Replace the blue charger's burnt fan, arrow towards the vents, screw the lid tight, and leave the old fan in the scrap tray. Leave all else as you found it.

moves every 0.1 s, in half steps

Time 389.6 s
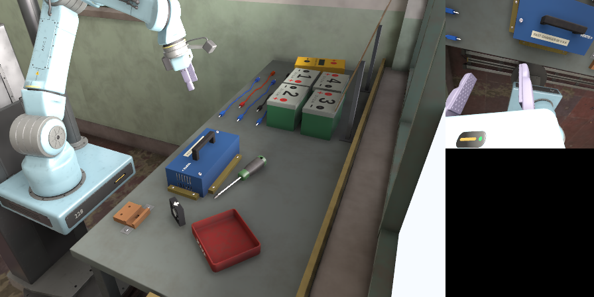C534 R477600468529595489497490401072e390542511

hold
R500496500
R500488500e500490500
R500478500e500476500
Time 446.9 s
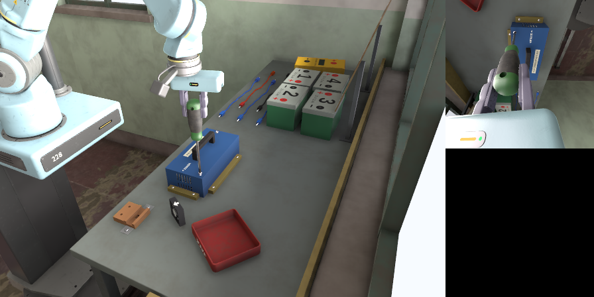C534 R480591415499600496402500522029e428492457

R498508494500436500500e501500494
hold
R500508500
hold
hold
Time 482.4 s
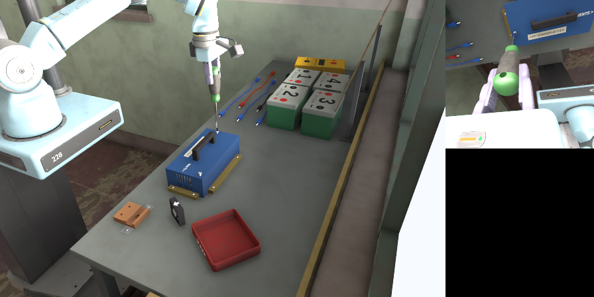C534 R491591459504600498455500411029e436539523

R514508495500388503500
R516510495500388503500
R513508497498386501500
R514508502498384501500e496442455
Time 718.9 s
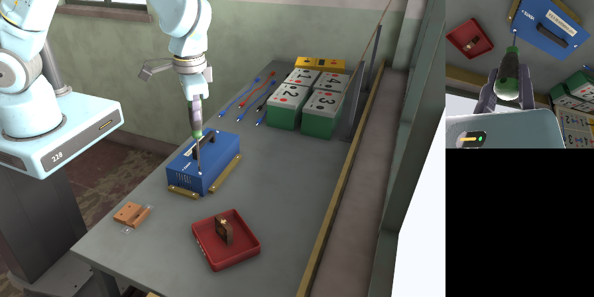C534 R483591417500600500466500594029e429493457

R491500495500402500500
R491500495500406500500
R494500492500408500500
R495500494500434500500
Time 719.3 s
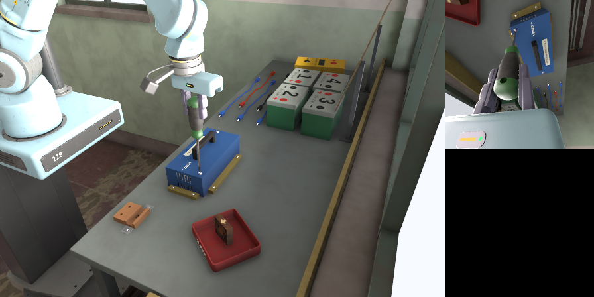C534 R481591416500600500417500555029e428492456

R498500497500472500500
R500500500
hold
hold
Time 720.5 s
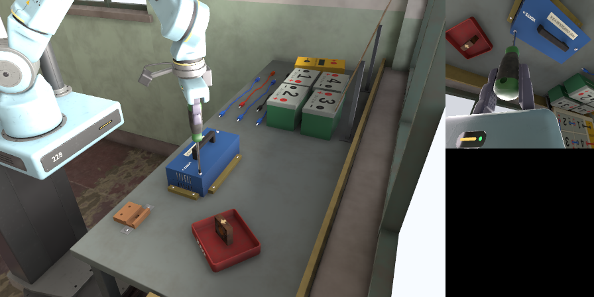C534 R483593417500600500482500598029e436500470

R514514502501610502500e539546543
R514514499501612502500e539550541
R513514497501610502500
R509514495502610499500
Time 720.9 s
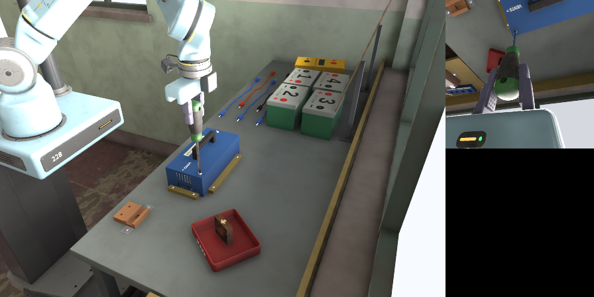C534 R486593417499600500560501580029e443510479

R506512498502578499500
R504512499503534500500
R503512500503508500500
hold
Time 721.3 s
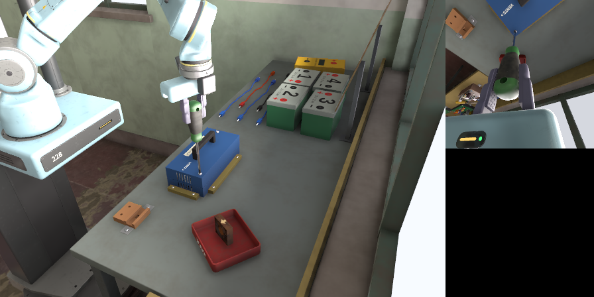C534 R486593416500600500578501562029e446515482

R501512504502502499500
R503512500502534499500
R504514495502578499500
R506514488503604500500
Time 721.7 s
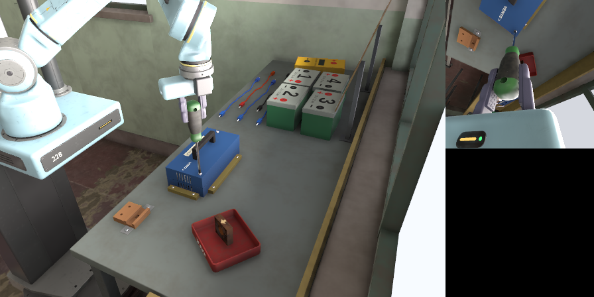C534 R486593415500600499596500528029e448519484

R503514488503612500500
R499514488502610499500
R493514491500612497500
R494514492500612500500
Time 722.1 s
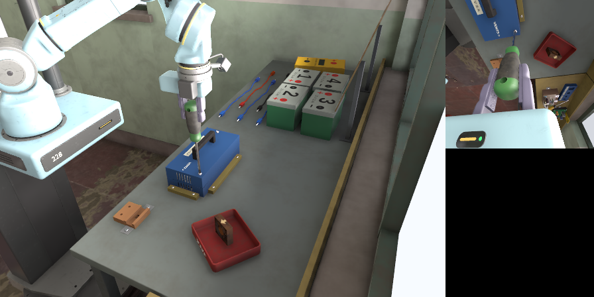C534 R486593412501600500585500448029e454531487

R492514493500614500500
R492514496500610500500
R490514497500610500500
R490514497502578499500
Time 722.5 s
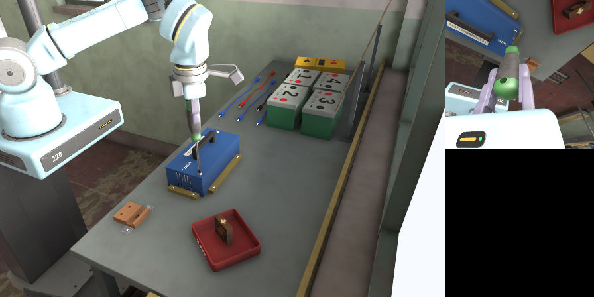C534 R484593411500600500523500403029e459544490

R494514499502536499500
hold
hold
R495514504500546500500
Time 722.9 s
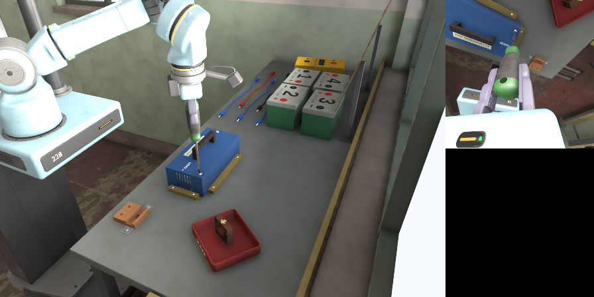C534 R483593411501600500511500401029e459546490

R489514506500594500500
R489514506501612502500
R491514507501610502500
R492514509501606502500e506548505
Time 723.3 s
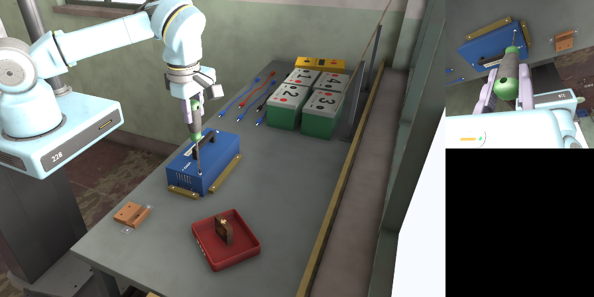C534 R481593412501600499435500424029e462558491

R495512509501600502500e500524510
R496512511501598502500e497510512
R497512512501598502500e497510512
R500512513501598502500e497510512
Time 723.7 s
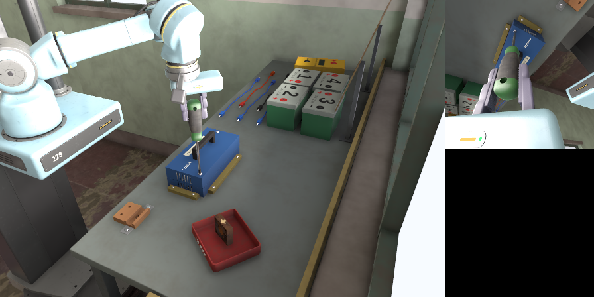C534 R480593414501600499402501478029e461560493

R503512513501596502500e497506510
R503512510503588500500e498502507
R502512506503556500500e500506503
Re502508499
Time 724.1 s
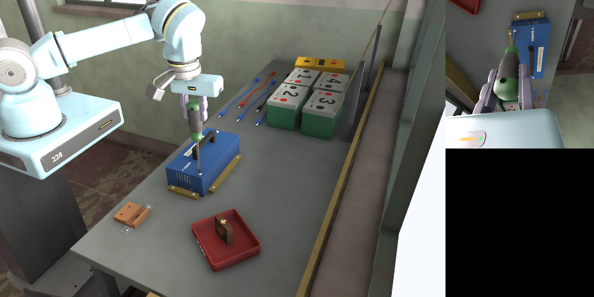C534 R480593416501600499406501535029e461560495

hold
hold
R501498502
R501486502501496502500
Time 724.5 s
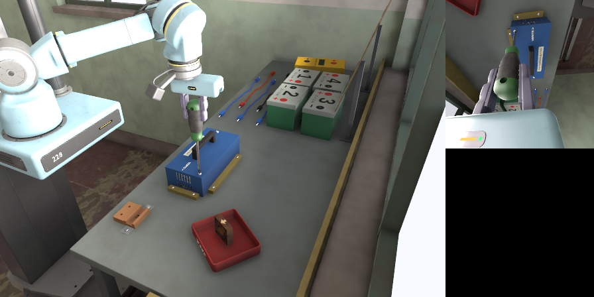C534 R480593416500600499406500535029e461560495

R498484494503456500500
R494492489502412499500
R499500486500390500500
R502500486500388500500
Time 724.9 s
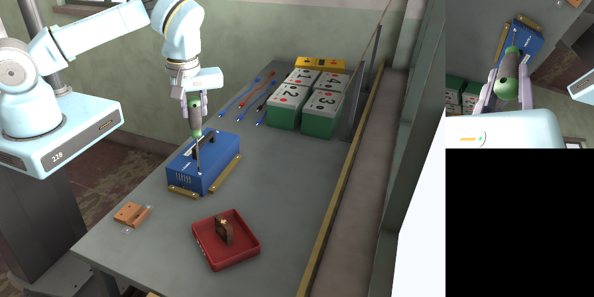C534 R480591414500600499404500470029e459548493

R505498486500388500500
R504500489499388498500
R510500490500388500500e479428476
R508500491500398500500
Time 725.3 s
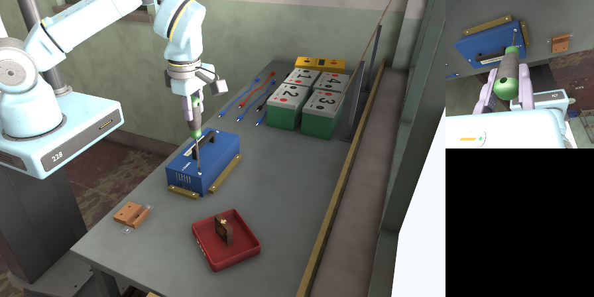C534 R482591411500600500459500409029e455533489

R505498491502436499500
R502498499500478500500
R501500502
R500500503500500500500
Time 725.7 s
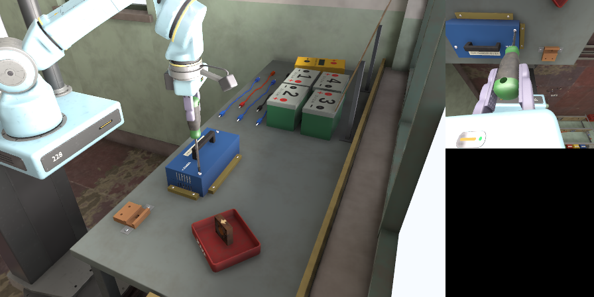C534 R482591411501600500477500403029e453528487

R499500498
hold
hold
hold
R500514500
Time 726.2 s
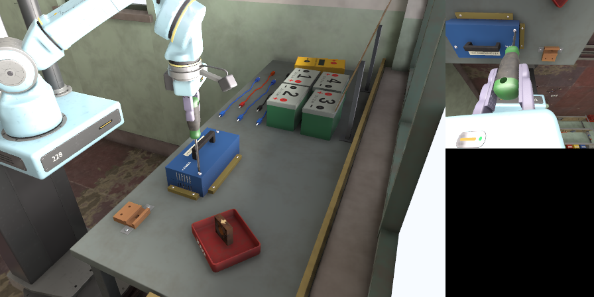C534 R482591411501600500477500403029e453528487

R498524501500506500500
R497518502500538500500
R492512503500570500500
R495512506500586503500
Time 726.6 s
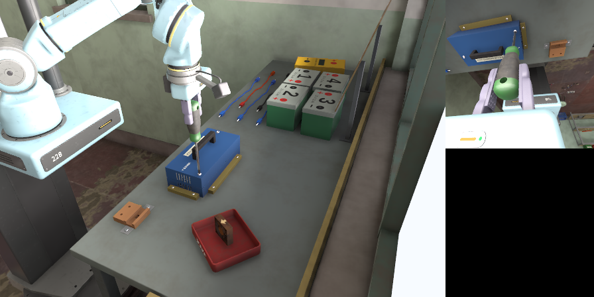C534 R481593411501600500452501412029e455534488

R493512511498592501500
R495512509498594501500
R496512511498588501500
R502512506500558503500
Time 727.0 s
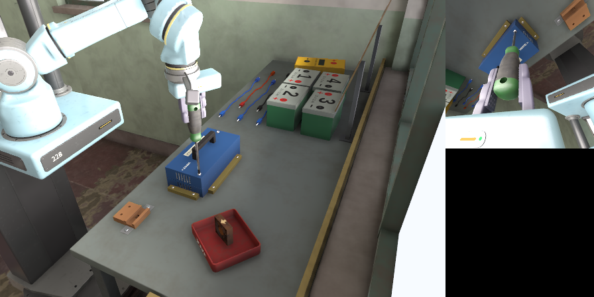C534 R480593413501600500409501458029e458545492

R502512503
hold
R500512500500506500500
R500512500500504500500
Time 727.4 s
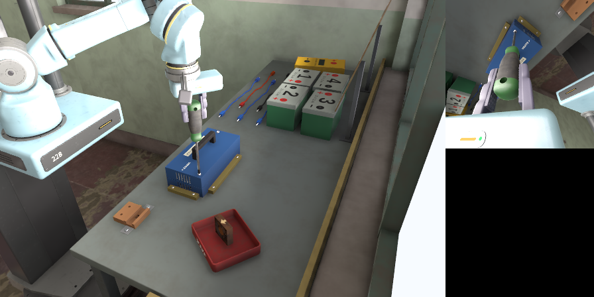C534 R480593413500600499406500466029e458546493

R499510498500494500500e494484499
R500506497500484500500e490468497
R503506500498486501500
hold
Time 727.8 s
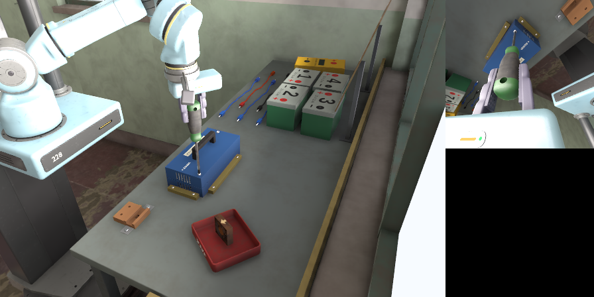C534 R480593413501600500409500459029e457542492

R501506502e499496498
Re499496498
hold
hold
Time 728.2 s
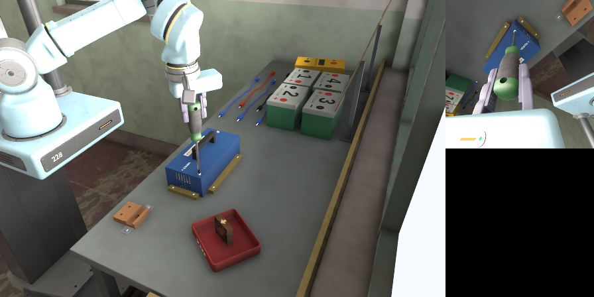C534 R480593413501600499409500459029e457541492

R500492500
R500480500500496500500
R502476499500480500500
R507482492501458502500
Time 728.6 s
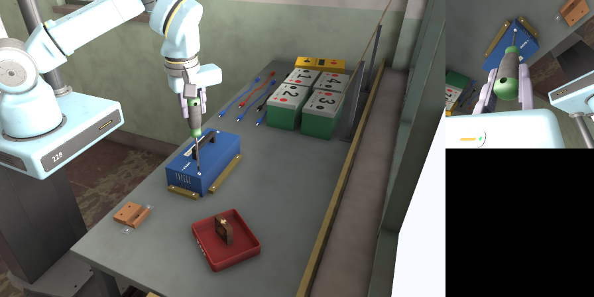C534 R480590413501600499412500453029e455538492

R521490481506428505500
R536494472510404510500
R549498475511394514500
R555500485508394517500
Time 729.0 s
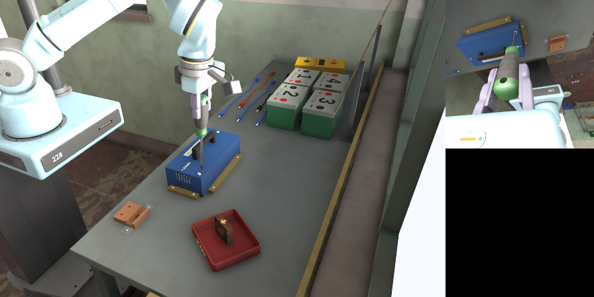C534 R487589408492600503461500408029e455527479

R557504499504394518500
R554506511499394518500e501494479
R543510520497400515500e497494500
R533514523495412514500e496500518
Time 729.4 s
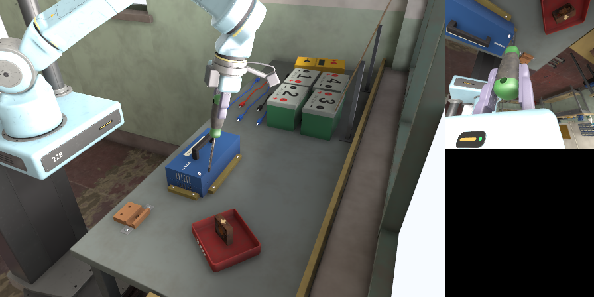C534 R498590410480598491538500408029e455525475

R523524523494430512500e497504525
R514534522493446508500
R504554515495470504500
R501572504
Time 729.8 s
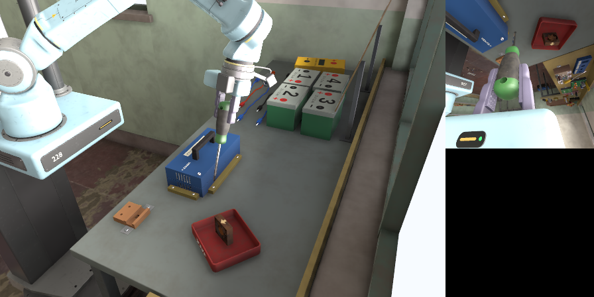C534 R502598414480596479572500430029e455528480

R500572500
R499554498
R498530501
hold
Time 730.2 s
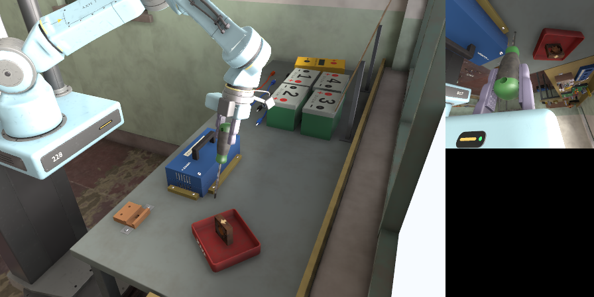C534 R502610414480596478572500430029e458535481

hold
hold
R517508512506500495504
R536518530511500491500e503502490
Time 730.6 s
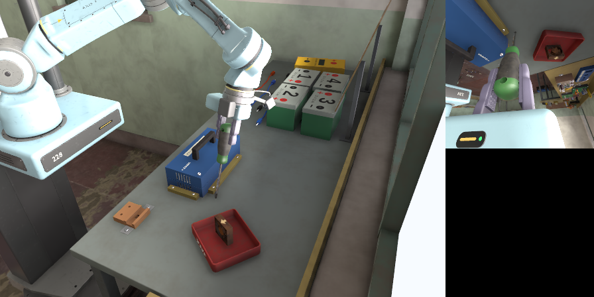C534 R503610415481596480572500430029e458535481

R546532543515500486500
R549546550518500481500
R544554547520500480500
R546556543519500482500
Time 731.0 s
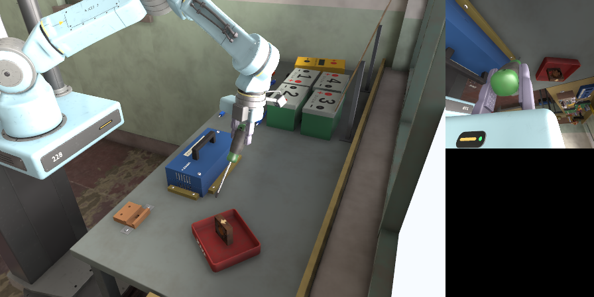C534 R513618425490599490572500431030e459538480

R542562538519500482500
R533566535518500481500e511518484
R525566529516500482500
R524568524515500486500
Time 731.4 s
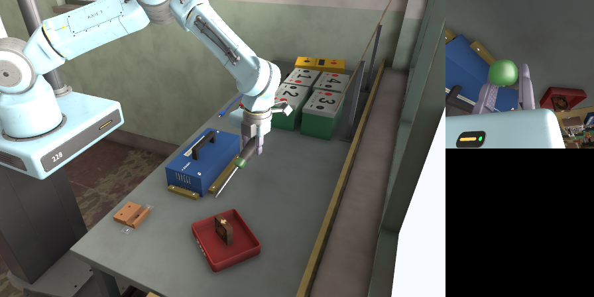C534 R520631432502600502572500431030e462544478

R519570518510500490500
R514564515
R510546510
R506534505
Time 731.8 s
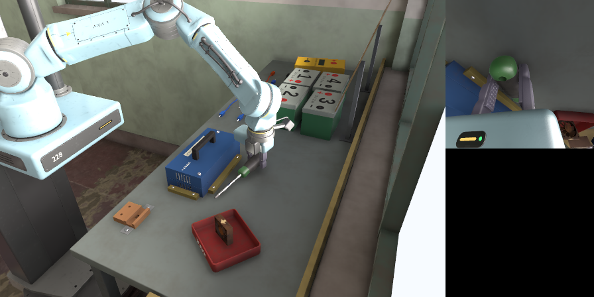C534 R523644435505600505572500430030e465553477

R502518503
R502506499503500498510
R502502499503498498509
hold
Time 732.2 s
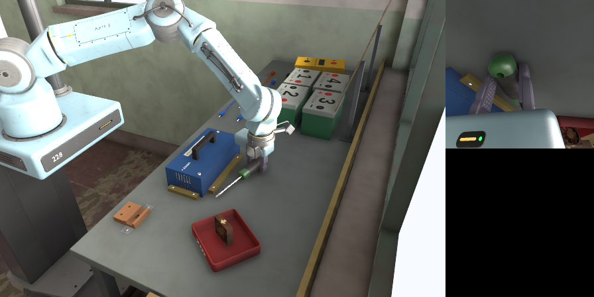C534 R523646436505600506572500431039e465554477

R500498500
hold
hold
hold
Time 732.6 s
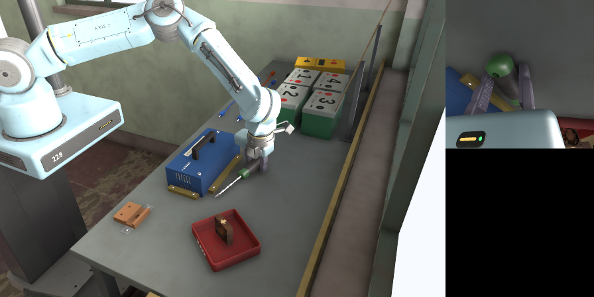C534 R523646436506600506572500431039e465554477

R502482499504500495500
R504462499508500491500
R504438499516500485500e491456495
R503424500522500480500e486452501
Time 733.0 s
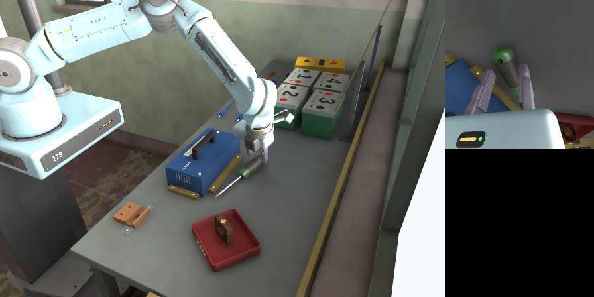C534 R524636435515598515572500431039e464548475

R502418503524500476500e484450499
R501418504526502475533e483446491
R494418505526506475500e479444496
R482416509526510472500e476448511
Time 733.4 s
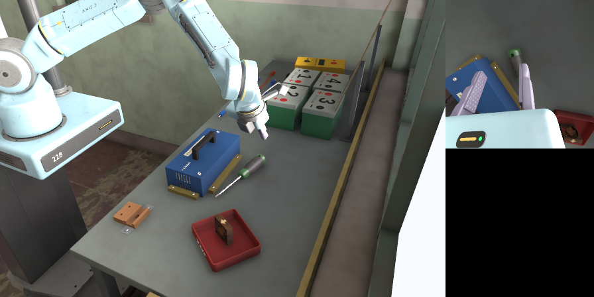C534 R523618436534588533570500428060e460536475

R465420520527518469500e468442527
R454426526525526470500
R458440520520524477500
R468460515514516482500
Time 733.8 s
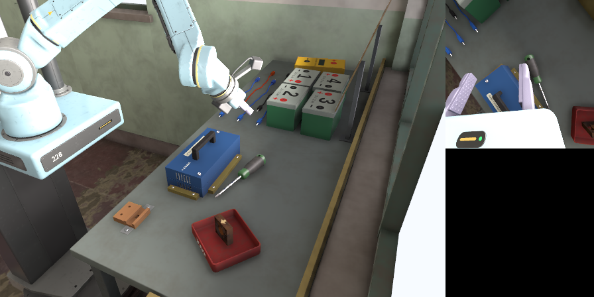C534 R514603441556573539557500418072e451522480

R486482508507508489500
R495494504
hold
hold
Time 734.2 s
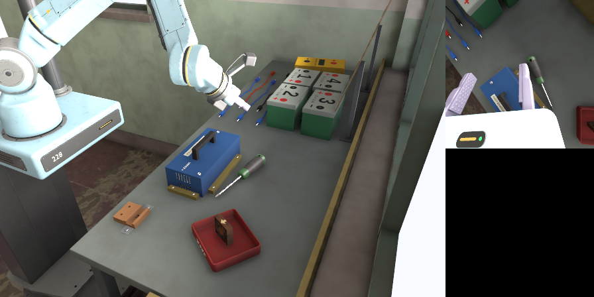C534 R513601442559570539555500416072e449519481

hold
hold
hold
hold
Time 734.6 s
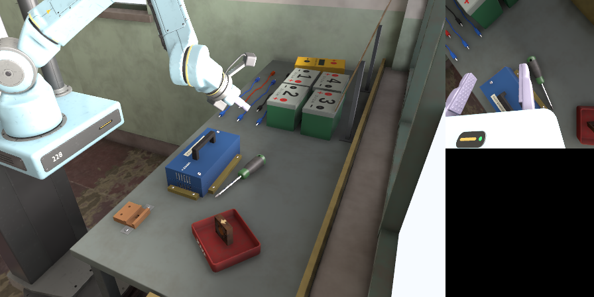C534 R513601442559571539555500417072e449519481

hold
hold
hold
hold
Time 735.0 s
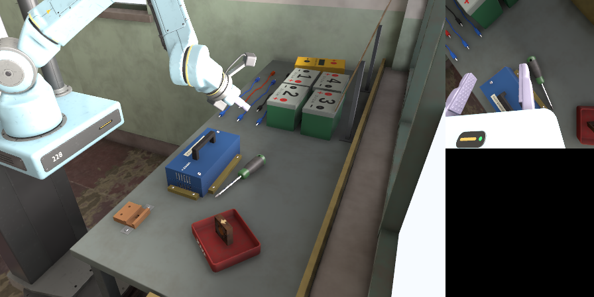C534 R513601442559571539555500417072e450519481

done
